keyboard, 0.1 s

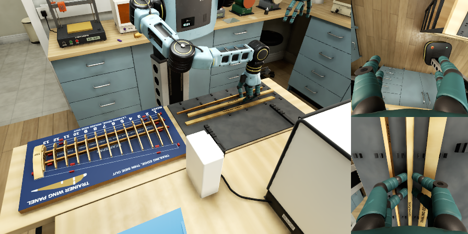R 305 601 814, -1 100 0, 39 1 -92, 5, tips 18 -10 131, 19 12 131, -19 11 131, -19 -10 131. L 598 372 1167, 0 100 0, -83 0 -55, 112, tips 19 66 131, 19 -66 131, -19 -66 131, -19 66 131. Base. Camera 1482, -2 66 75, 100 3 0

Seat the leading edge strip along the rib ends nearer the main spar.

R> r5 x5
